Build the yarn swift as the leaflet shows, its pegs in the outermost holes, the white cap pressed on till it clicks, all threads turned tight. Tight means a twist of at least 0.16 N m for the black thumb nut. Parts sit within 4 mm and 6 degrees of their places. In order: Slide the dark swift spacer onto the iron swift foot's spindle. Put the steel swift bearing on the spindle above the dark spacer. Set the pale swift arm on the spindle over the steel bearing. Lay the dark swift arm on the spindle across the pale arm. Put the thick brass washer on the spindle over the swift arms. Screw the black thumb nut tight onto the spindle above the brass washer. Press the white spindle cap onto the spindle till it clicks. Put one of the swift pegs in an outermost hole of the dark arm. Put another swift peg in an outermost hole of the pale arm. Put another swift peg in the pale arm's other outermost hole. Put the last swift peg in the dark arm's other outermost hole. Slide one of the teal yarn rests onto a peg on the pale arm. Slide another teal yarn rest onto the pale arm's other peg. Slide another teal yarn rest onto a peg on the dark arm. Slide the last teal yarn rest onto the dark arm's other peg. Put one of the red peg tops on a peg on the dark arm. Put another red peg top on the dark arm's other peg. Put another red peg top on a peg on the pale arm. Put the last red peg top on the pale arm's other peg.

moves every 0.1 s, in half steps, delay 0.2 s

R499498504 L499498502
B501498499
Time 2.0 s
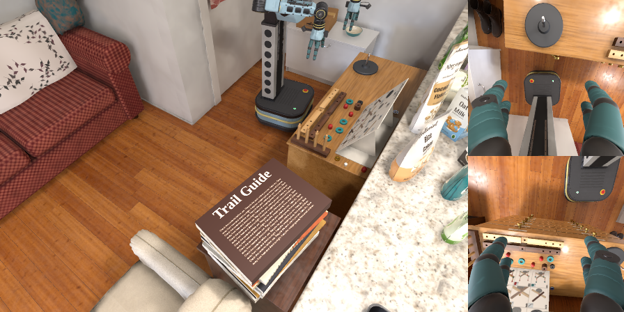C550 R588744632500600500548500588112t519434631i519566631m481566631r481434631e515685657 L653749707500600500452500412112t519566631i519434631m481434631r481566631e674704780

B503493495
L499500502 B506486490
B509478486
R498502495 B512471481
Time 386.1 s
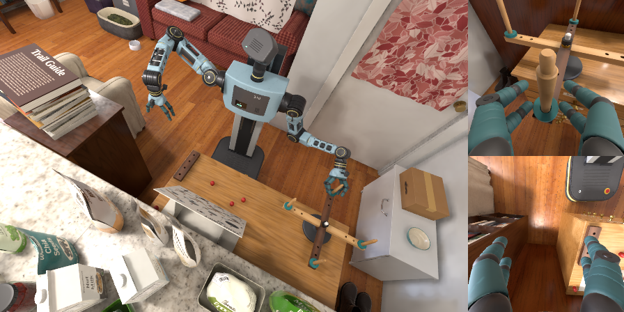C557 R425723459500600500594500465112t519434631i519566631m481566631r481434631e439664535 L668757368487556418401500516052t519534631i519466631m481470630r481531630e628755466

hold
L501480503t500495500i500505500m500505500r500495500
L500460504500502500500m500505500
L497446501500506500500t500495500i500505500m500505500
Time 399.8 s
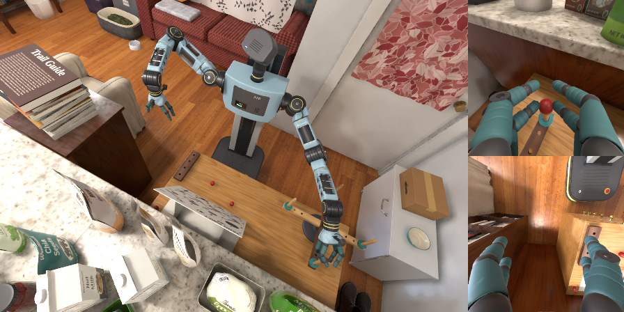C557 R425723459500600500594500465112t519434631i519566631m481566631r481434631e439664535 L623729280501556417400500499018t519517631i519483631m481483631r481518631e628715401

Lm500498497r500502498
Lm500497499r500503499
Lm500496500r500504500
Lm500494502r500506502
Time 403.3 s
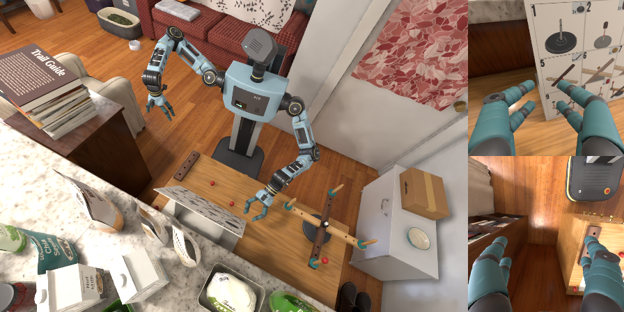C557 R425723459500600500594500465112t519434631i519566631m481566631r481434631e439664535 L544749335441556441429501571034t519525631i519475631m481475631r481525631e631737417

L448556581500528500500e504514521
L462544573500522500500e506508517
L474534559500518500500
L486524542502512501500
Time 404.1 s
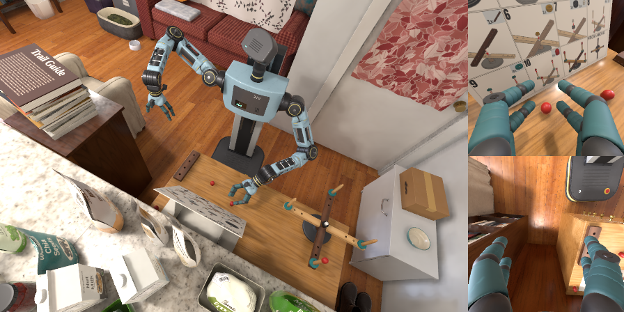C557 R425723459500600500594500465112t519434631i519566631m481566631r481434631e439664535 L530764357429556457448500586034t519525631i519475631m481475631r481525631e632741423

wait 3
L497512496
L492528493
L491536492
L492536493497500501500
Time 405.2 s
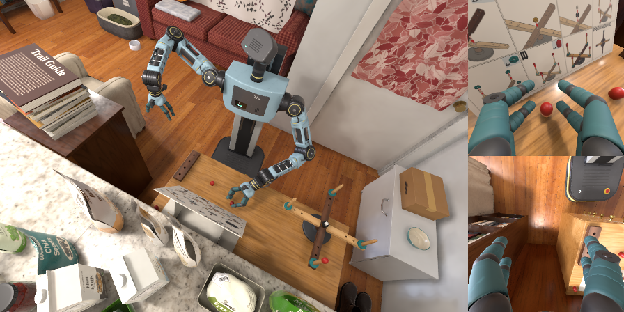C557 R425723459500600500594500465112t519434631i519566631m481566631r481434631e439664535 L528772355429556457449500586034t519525631i519475631m481475631r481525631e629744424

L502516501
hold
L502500501
hold
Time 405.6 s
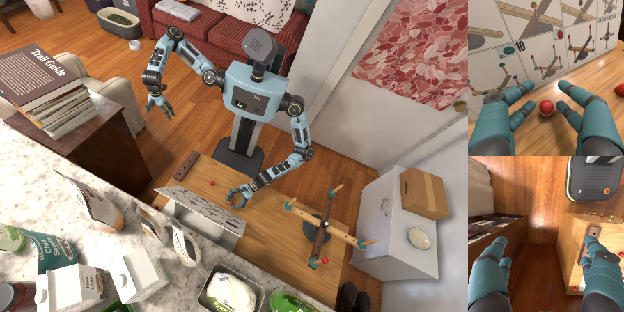C557 R425723459500600500594500465112t519434631i519566631m481566631r481434631e439664535 L528776355429556457449500586034t519525631i519475631m481475631r481525631e629744424

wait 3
Lt500494500i500505500m500505500r500494500
hold
Lt500494500i500505500m500505500r500494500
Lt500496500i500505500m500505500r500496500
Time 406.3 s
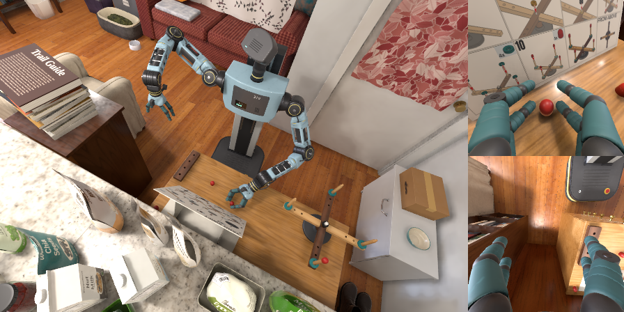C557 R425723459500600500594500465112t519434631i519566631m481566631r481434631e439664535 L528776355429556457449500586026t519521632i519478631m481478631r481521631e629744424

Lt500495498i500505498m500506498r500494498
Lt500492497i500511496m500511496r500488496
Lt500501500i500501500m500502500r500498500
Lt500503501r500499500
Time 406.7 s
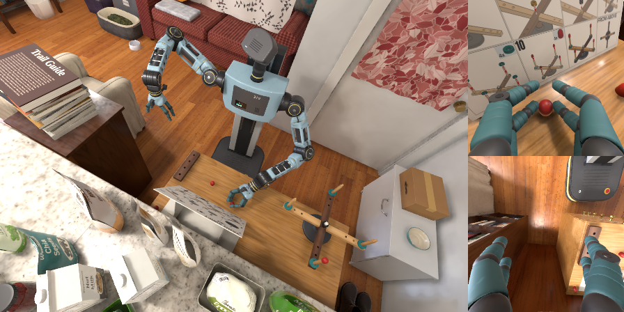C557 R425723459500600500594500465112t519434631i519566631m481566631r481434631e439664535 L528776355429556457449500586013t519514630i519485629m481482631r481518631e629744424

L502492501i500496502m500502500
L502478501m500503500
L504460500500498500500m500504500
L506448501500494500500r500497499
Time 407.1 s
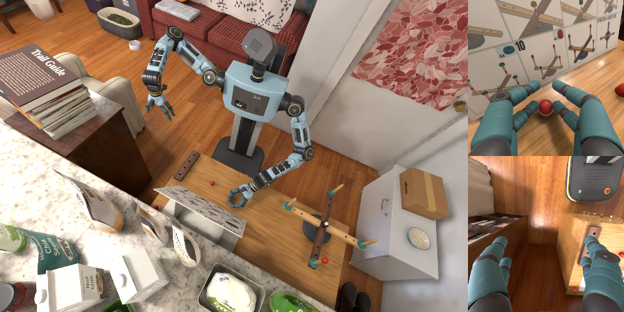C557 R425723459500600500594500465112t519434631i519566631m481566631r481434631e439664535 L528774355429556457449500586017t519517631i519484631m481481631r481518631e629744424

L516434500500490500500
L531420499500486500500m500504499
L549408495500482500500r500496499e531478497
L563404494500478500500e540472497
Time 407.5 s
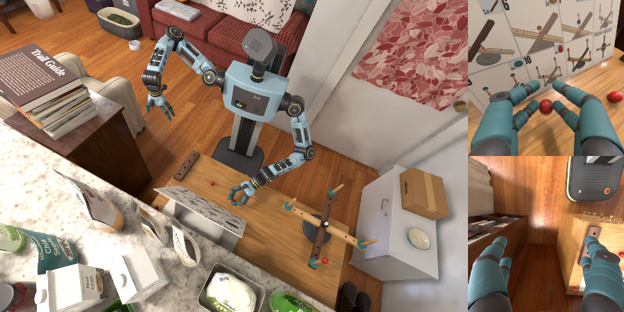C557 R425723459500600500594500465112t519434631i519566631m481566631r481434631e439664535 L530763355431556454444500583017t519517631i519484631m481482632r481519631e631743423

L578404491499476502500m500505498
L585408491499476502500r500495499
L593412490500478500500
L598418488500478500500
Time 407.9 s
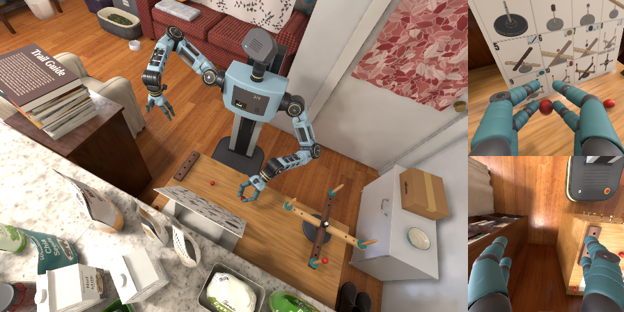C557 R425723459500600500594500465112t519434631i519566631m481566631r481434631e439663535 L543746353438555444433500574017t519517631i519484631m481482632r481519632e639737424

L604426487500476500500
L607432489500476500500m500505498r500494498
L612436489500476500500
L613442490501476498500
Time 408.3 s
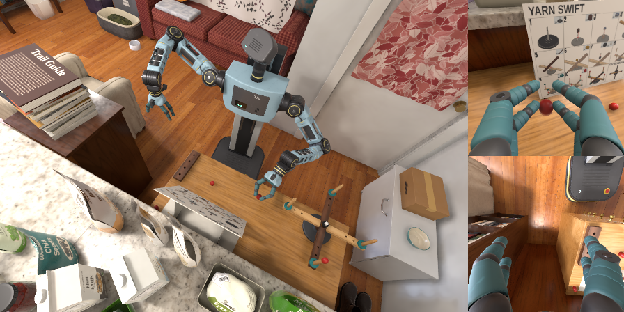C557 R425723459500600500594500465112t519434631i519566631m481566631r481434631e439663535 L562732350447555436423500564017t519517631i519484631m481482631r481518632e650729426

L616448489501476498500r500494498
L618452490500476500500
L621458492500474500500m500506498r500493498
L624464496500474500500
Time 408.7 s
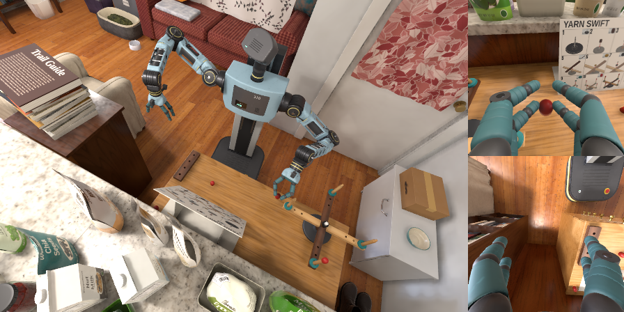C557 R425723459500600500594500465112t519434631i519566631m481566631r481434631e439663535 L582722348456556429415500552017t519517631i519484631m481482631r481518631e658723434

L626470500501474498500
L627476502501474498500
L630480506501474498500
L629486510501474498500m500507498r500493498e495524538
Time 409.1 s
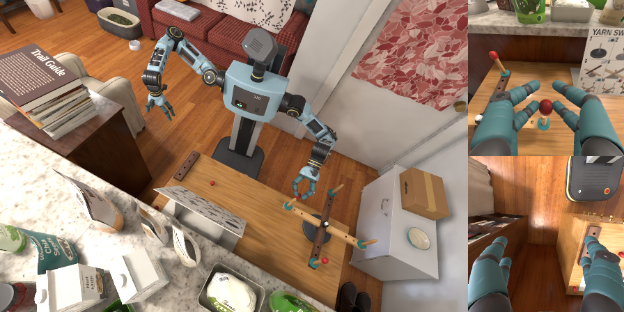C557 R425723459500600500594500465112t519434631i519566631m481566631r481434631e439663535 L605716347467555423408500539017t519517631i519484631m481482631r481518631e658728442

L628492517501474498500e495522538
L628496521501474498500e493522537
L627500527500474500500r500492497e490524538
L626504534500474500500
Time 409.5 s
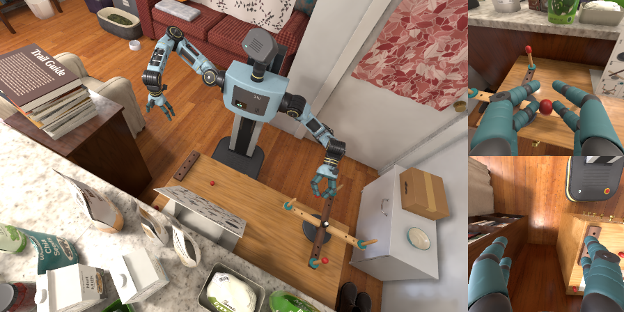C557 R425723459500600500594500465112t519434631i519566631m481566631r481434631e439664535 L628714348479556419403500525017t519517631i519484631m481482631r481518631e657733448

L622508541501476498500
L620512548501476498500m500508497
L610514553501476498500
L598516555501478498500
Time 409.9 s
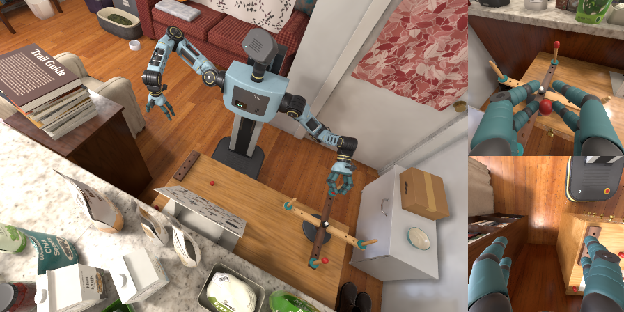C557 R425723459500600500594500465112t519434631i519566631m481566631r481434631e439664535 L650715354491555417401500510017t519517631i519484631m481482631r481517631e654737455

L577514550501482498500m500508498
L561512543
L540508531502494501500m500509498r500492498e495504522
L521506516
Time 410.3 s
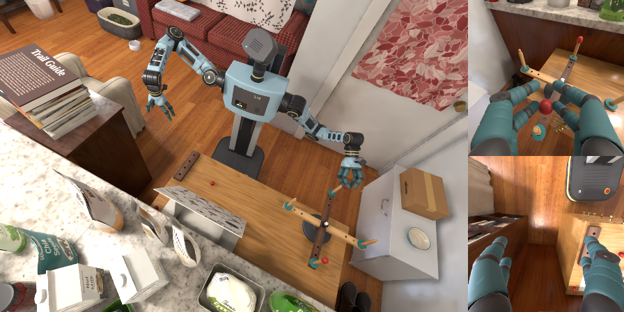C557 R425723460500600500594500465112t519434631i519566631m481566631r481434631e439664535 L665717363501555417400500500017t519517631i519484631m481482631r481517631e651741461

L508502507
Lr500491497
hold
Lm500509497
hold
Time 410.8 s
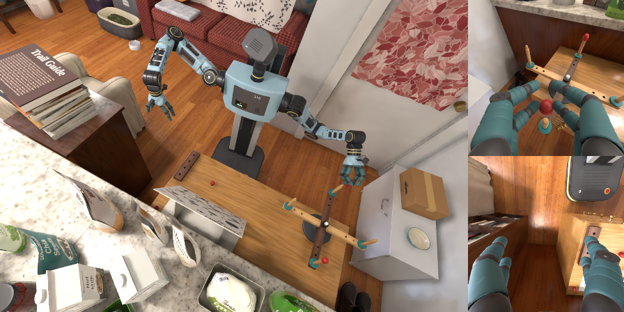C557 R425723459500600500594500465112t519434631i519566631m481566631r481434631e439664535 L668718365501556417400500498017t519517631i519484631m481483631r481518631e651740463

Lr500490497
hold
hold
hold
Lr500490497
Lm500509496
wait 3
Lr500489496
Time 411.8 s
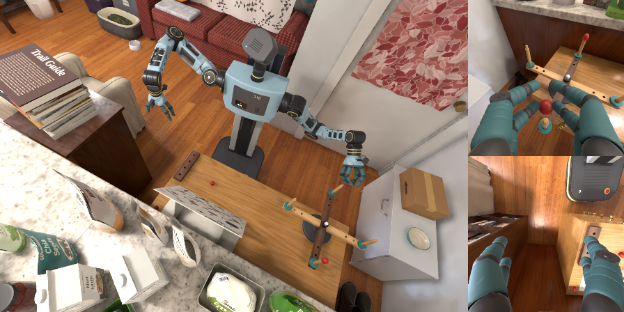C557 R425723459500600500594500465112t519434631i519566631m481566631r481434631e439664535 L668718365501556417400500498017t519517631i519484631m481483631r481518631e651740463

L501508507m500510497
L500522516
L502532522
L502532522
L501526514
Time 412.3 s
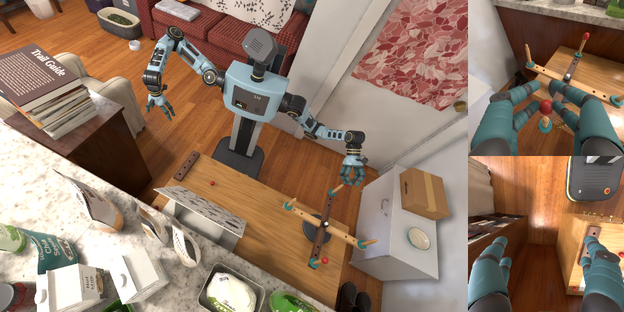C557 R425723459500600500594500465112t519434631i519566631m481566631r481434631e439664535 L668720366501556417400500498017t519517631i519484631m481482631r481517631e649742465

L501520507
L501516503m500511497
L499514502
L499512502
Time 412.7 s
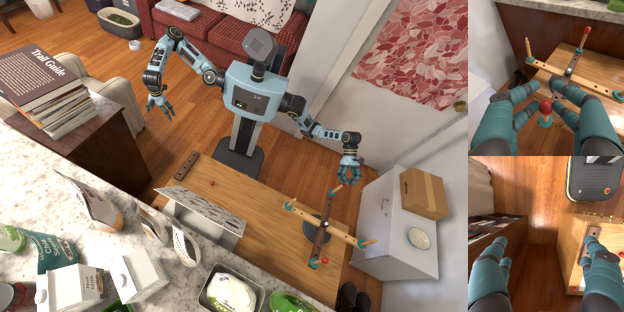C557 R425723460500600500594500465112t519434631i519566631m481566631r481434631e439664535 L668725369501556417400500498017t519517631i519484631m481482631r481517631e646744468

L500512500
L502514501
L502514501
L501512503
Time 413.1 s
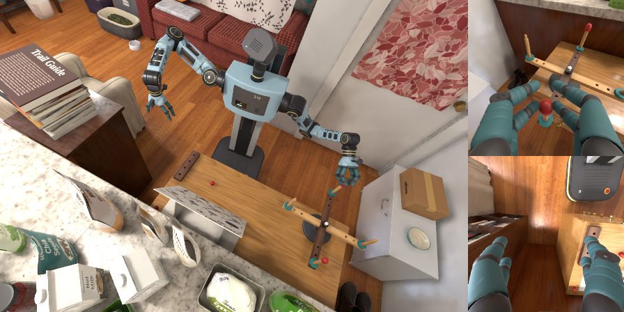C557 R425723460500600500594500465112t519434631i519566631m481566631r481434631e439664535 L668727369501556417400500498017t519517631i519484631m481482631r481517631e645745469

Lr500489496
Lm500512496
L500500500
hold
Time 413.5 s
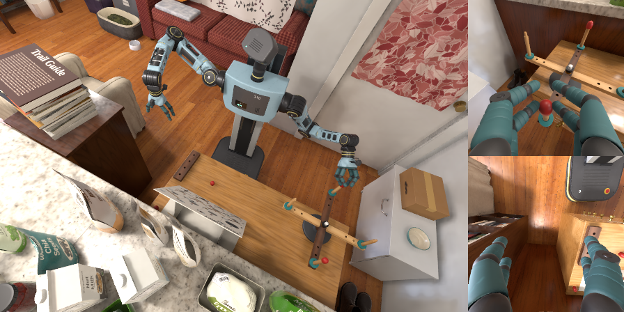C557 R425723460500600500594500465112t519434631i519566631m481566631r481434631e439664535 L668729369501556417400500498017t519517631i519484631m481482631r481517631e644746470

hold
Lt500510500i500489500m500501497r500499498
Lm500499497r500501498
Lm500497498r500503498
Lm500497499r500504499
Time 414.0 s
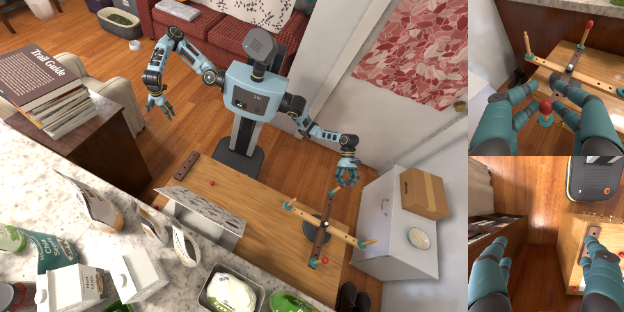C557 R425723460500600500594500465112t519434631i519566631m481566631r481434631e439664535 L668729369501556417400500498031t519524631i519477631m481481630r481519630e644746469

Lm500495500r500505500
Lm500494501r500506501
Lm500495502r500505502
hold
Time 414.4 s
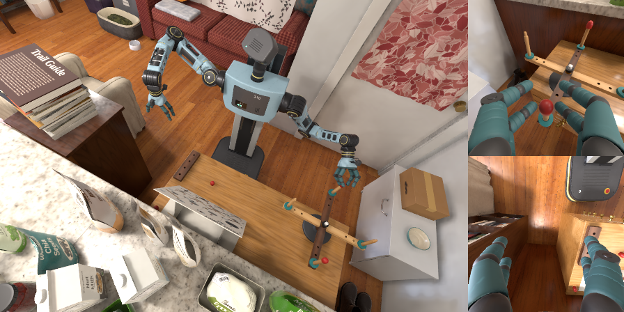C557 R425723460500600500594500465112t519434631i519566631m481566631r481434631e439664535 L668729369501556417400500498038t519527631i519473631m481477629r481524630e644746469

Lm500498501
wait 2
L500480504t500498500i500503500m500503500r500496499
L498462508t500495499i500509498m500509498r500490498
L493452505500504500500t500498500i500503500m500503500r500496500
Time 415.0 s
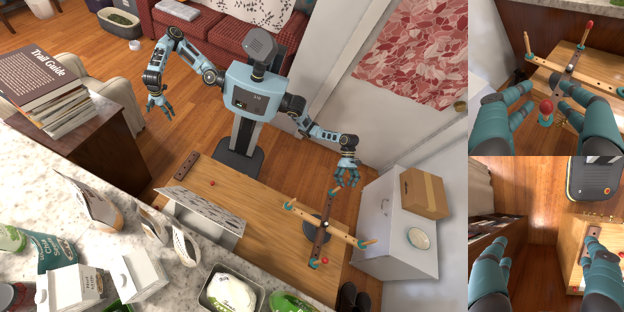C557 R425723460500600500594500465112t519434631i519566631m481566631r481434631e439664535 L668729369501556417400500498038t519527631i519473631m481473631r481527631e644746469

L485456498500510500500i500499501m500499501r500502501
L466462488498516499500t500502501i500497501r500504501
L444466478498520499500
L419470469500526500500e524482474
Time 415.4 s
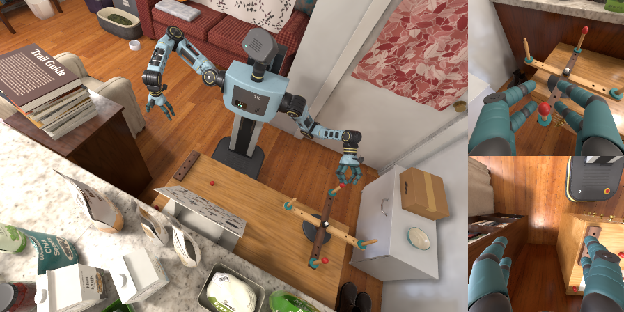C557 R425723460500600500594500465112t519434631i519566631m481566631r481434631e439664535 L666721369498556417400500502032t519524631i519476631m481477631r481523631e648743466

L400474462500532500500m500499500e524480470
L388480463500536500500e520482468
L382484466499538502500e515484465
L379490471499538502500e514484467
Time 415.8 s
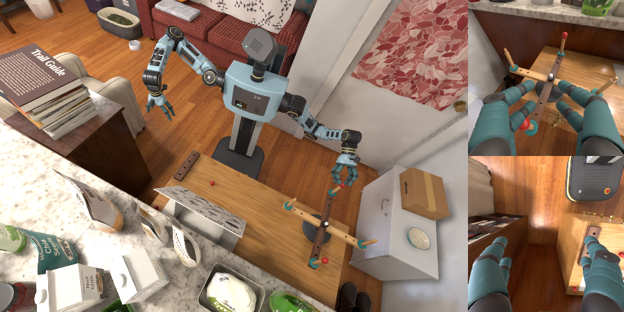C557 R425723460500600500594500465112t519434631i519566631m481566631r481434631e439664535 L651716364485556419402501518034t519525631i519475631m481475631r481525631e652740460

L377494475499538502500
L377498479499538502500
L375502485499538502500
L375504490499538502500
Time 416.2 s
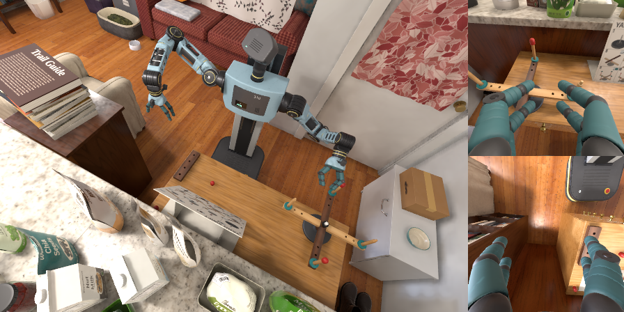C557 R425723459500600500594500465112t519434631i519566631m481566631r481434631e439664535 L628714359467556424409500540034t519525631i519475631m481475631r481525631e655736454

L375508494499538502500
L376512497499538502500
L375516501499538502500e510474462
L377518507499538502500
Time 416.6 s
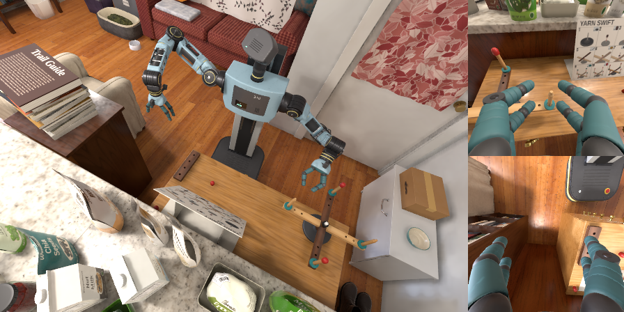C557 R425723459500600500594500465112t519434631i519566631m481566631r481434631e439664535 L605716357450556434420500560034t519525631i519475631m481475631r481525631e656733447

L377522511499538502500
L379526515499538502500
L380530518499538502500
L380532522499538502500
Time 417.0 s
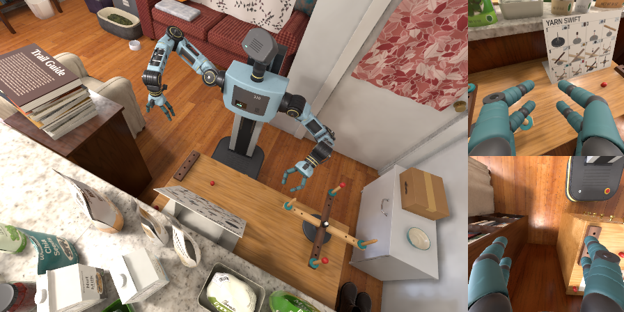C557 R425723459500600500594500465112t519434631i519566631m481566631r481434631e439663535 L582720359437557447436500577034t519525631i519475631m481475631r481525631e657727438

L382536526499538502500
L386540528498536503500
L387544531498536503500
L387546533499538502500
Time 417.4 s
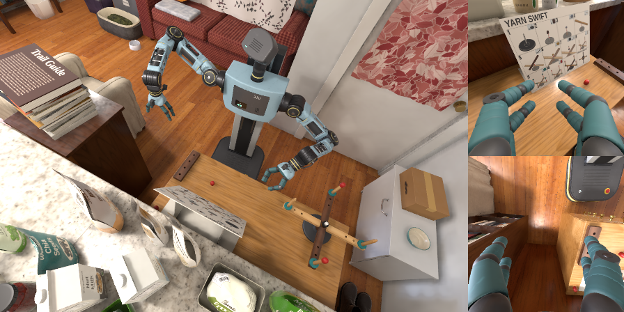C557 R425723459500600500594500465112t519434631i519566631m481566631r481434631e439663535 L560726363427557463455500589034t519525631i519475631m481475631r481525631e654725428

L388550536499538502500
L390554537499538502500
L392558538499538502500
L395562540499534502500
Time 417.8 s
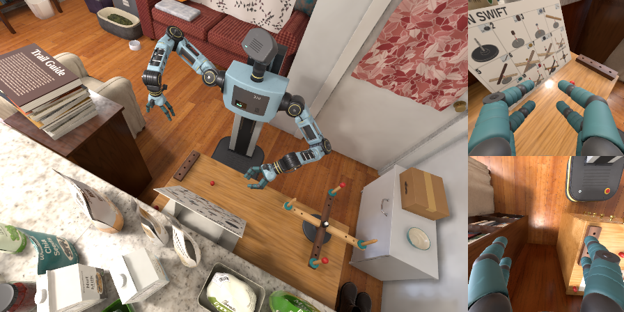C557 R425723459500600500594500465112t519434631i519566631m481566631r481434631e439663535 L540735369420556480476500597034t519525631i519475631m481475631r481525631e641733420

L399566542500530500500
L403570542
L408572542
L417570538499502502500
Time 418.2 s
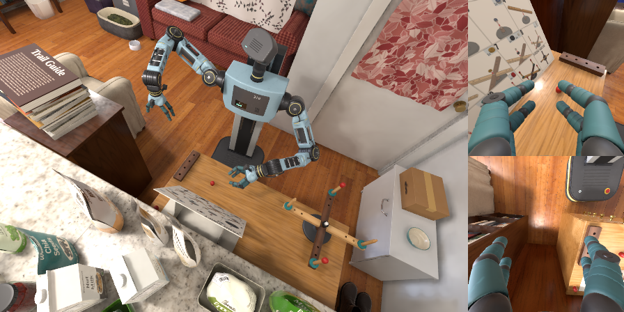C557 R425723459500600500594500465112t519434631i519566631m481566631r481434631e439663535 L521747377417556497497500600034t519525631i519475631m481475631r481525631e627740417

L429564533
L445554524
L459542516
L476524510
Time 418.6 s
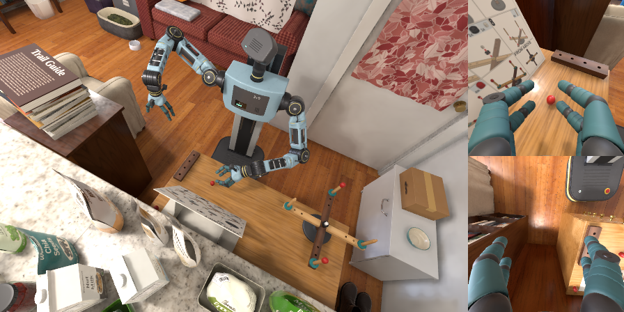C557 R425723460500600500594500465112t519434631i519566631m481566631r481434631e439663535 L507759383417556499499500600034t519525631i519475631m481475631r481525631e618745419

L491510504
hold
hold
hold
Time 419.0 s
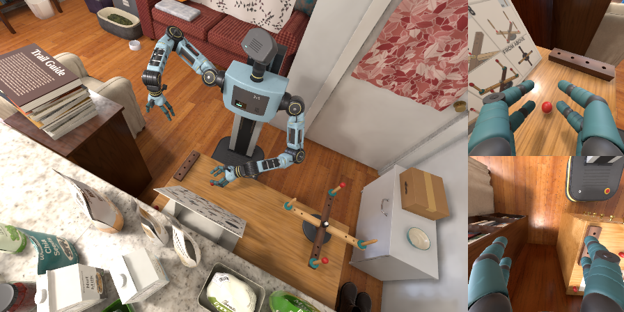C557 R425723459500600500594500465112t519434631i519566631m481566631r481434631e439663535 L503764385417556499499500600034t519525631i519475631m481475631r481525631e615746420

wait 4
L503498502
hold
hold
hold
L496514503
L490528501
L487536502
L489536503502500501500
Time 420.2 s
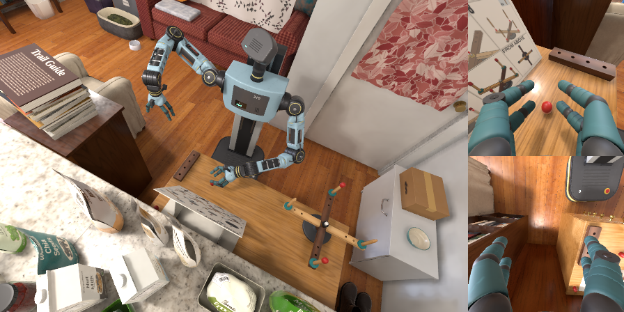C557 R425723459500600500594500465112t519434631i519566631m481566631r481434631e439663535 L502766385417556499499500600034t519525631i519475631m481475631r481525631e615747421

L493534505
L496532503
L499528502
L500522500
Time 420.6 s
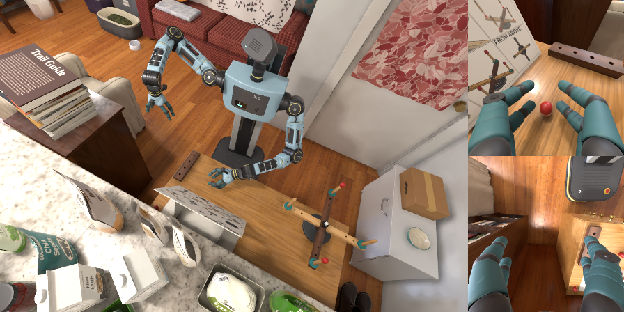C557 R425723459500600500594500465112t519434631i519566631m481566631r481434631e439663535 L500772385417556499499499600034t519525631i519475631m481475631r481525631e613748422

L500514500
hold
hold
hold
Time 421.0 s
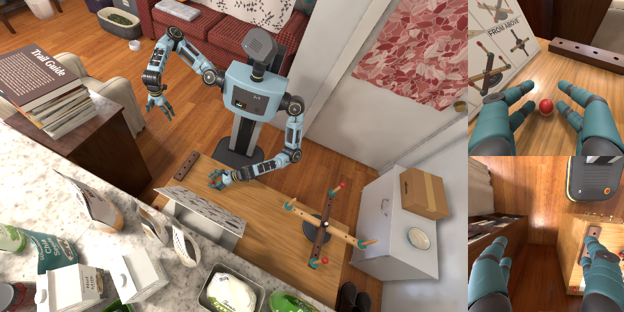C557 R425723459500600500594500465112t519434631i519566631m481566631r481434631e439663535 L500776385417556499499500600034t519525631i519475631m481475631r481525631e612749423

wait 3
Lt500495500i500505500m500506500r500495500
hold
Lt500494500i500505500m500506500r500495500
Lt500495500i500505500m500504500r500495500
Lt500496498i500506498m500506498r500494498
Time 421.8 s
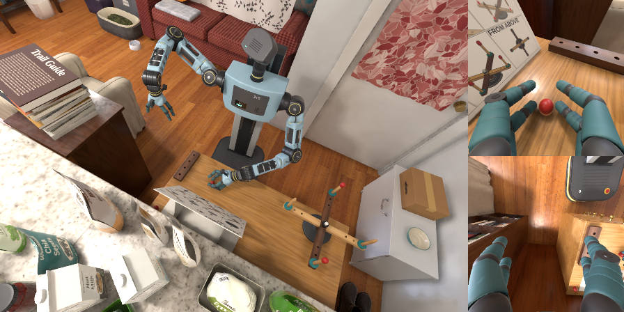C557 R425723459500600500594500465112t519434631i519566631m481566631r481434631e439663535 L500776385417556499499500600026t519521631i519479631m481480631r481521631e612749423

Lt500493497i500511496m500512496r500488496
Lt500500501i500501501m500502500r500498500
Lt500502501
L502490501i500496502r500498500
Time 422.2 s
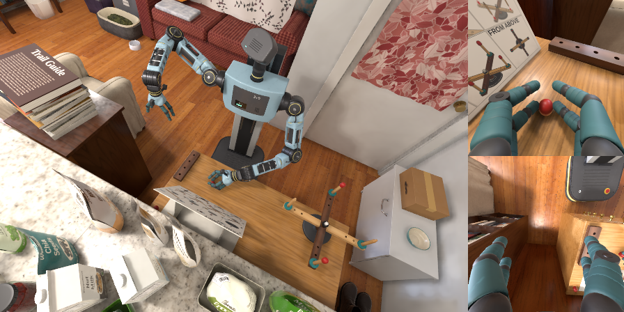C557 R425723459500600500594500465112t519434631i519566631m481566631r481434631e439663535 L500776385417556499499500600011t519514629i519487629m481482631r481518631e612749423

L502476501t500501500
L505466498m500503499r500497499
L514464492r500496499
L525462480500500500500m500504499
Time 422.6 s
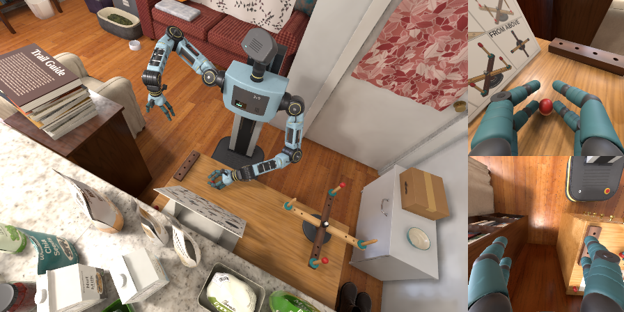C557 R425723459500600500594500465112t519434631i519566631m481566631r481434631e439663535 L500773385417556499499500600017t519517631i519484631m481481632r481519632e613748422

L542458466
L559448453m500504499r500496499
L575442443r500495499
L585436438500496500500m500505498
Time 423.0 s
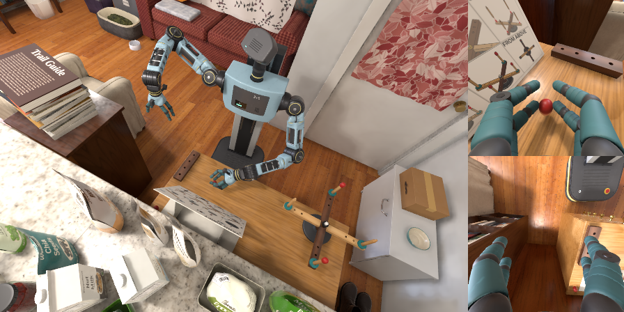C557 R425723459500600500594500465112t519434631i519566631m481566631r481434631e439663535 L505766381417556499498500600018t519517631i519483631m481482632r481519631e617745419

L591436436500490500500
L593438435500478500500r500495499
L595440436500468500500r500494498
L597442437500460500500
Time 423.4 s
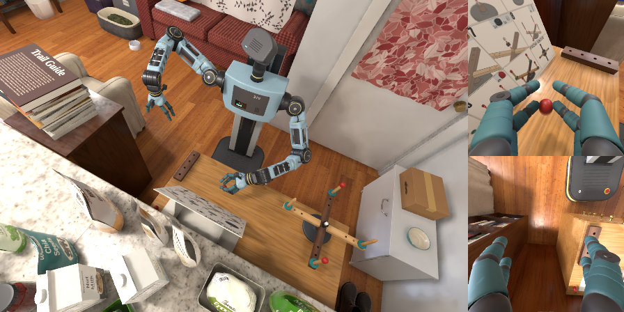C557 R425723459500600500594500465112t519434631i519566631m481566631r481434631e439663535 L520755369417556495494500600018t519517631i519483631m481482631r481519632e626740417

L600442439500456500500m500505498
L602444440500456500500r500494498
L602448440500456500500m500506498
L604450441500456500500m500506499r500493498
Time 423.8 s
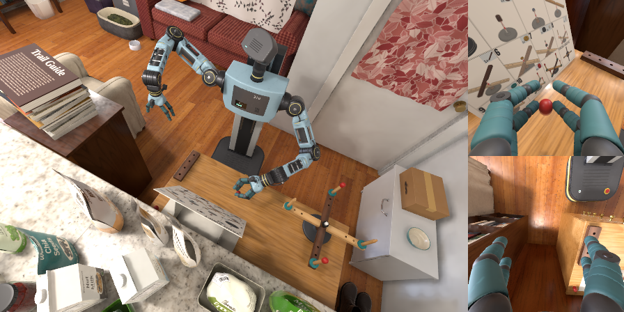C557 R425723459500600500594500465112t519434631i519566631m481566631r481434631e439663535 L537744357421556475470500595018t519517631i519483631m481482631r481518631e637734419

L606452442500456500500
L606454445500454500500m500507499
L608454446498454499500
L610456447498454499500m500507498e538464514
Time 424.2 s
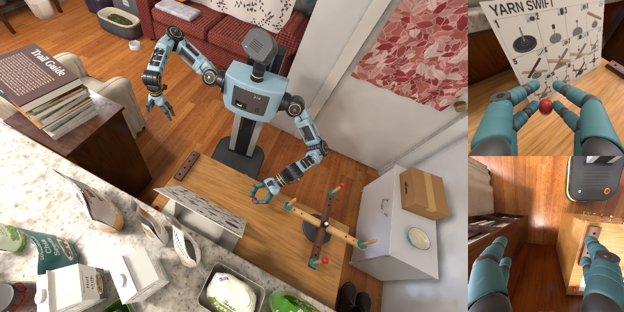C557 R425723459500600500594500465112t519434631i519566631m481566631r481434631e439663535 L556735345430556455445499584018t519517631i519483631m481482631r481518631e646729422

L610458447498454499500
L612462448500454500500m500508497
L613464449500454500500r500492497
L617466451501454498500
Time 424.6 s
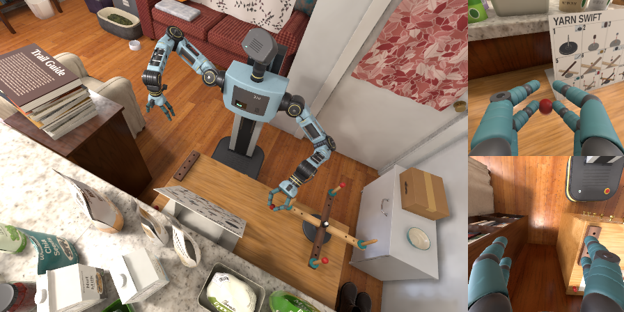C557 R425723459500600500594500465112t519434631i519566631m481566631r481434631e439663535 L575727334446556437424500565018t519517631i519483631m481482632r481518631e652723424

L618468453501454498500
L617472455501454498500
L618474456500454500500e511482501
L620476457498454499500m500508497e508480498
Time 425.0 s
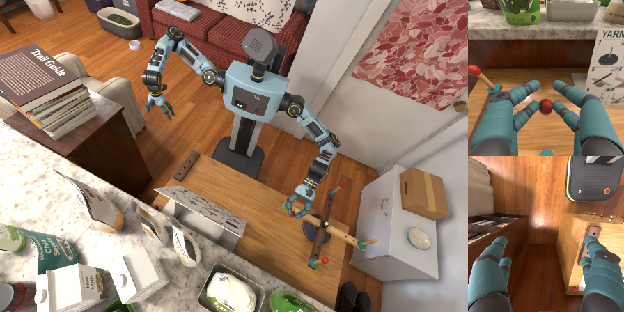C557 R425723459500600500594500465112t519434631i519566631m481566631r481434631e439663535 L596721325465556425409499542018t519517631i519483631m481482631r481518631e655719425

L622478458498454499500r500491497e506480494
L623482461499454497500e501482489
L624484462501454498500m500509497e498484487
L623488464501454498500e494488483
